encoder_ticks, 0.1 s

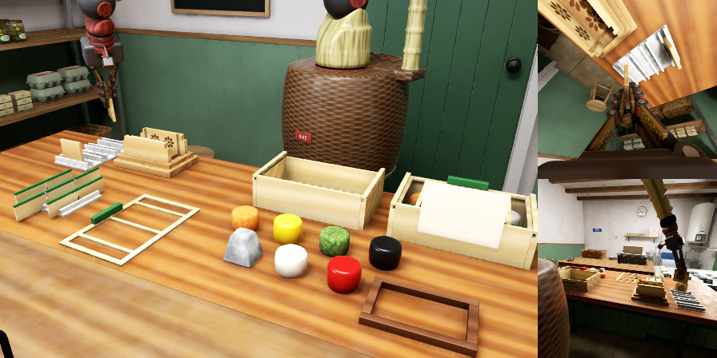R joints 22 24 51 53 -31 57 104, 607 -360 171, -18 -40 -90, 95 -31 -5, 7. Torso joints 352. Base. Camera 1177 797 472, -66 -63 -41, -69 72 0
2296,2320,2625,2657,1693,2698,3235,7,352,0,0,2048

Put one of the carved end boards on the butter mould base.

2288,2347,2607,2634,1720,2760,3311,0,352,0,0,2048
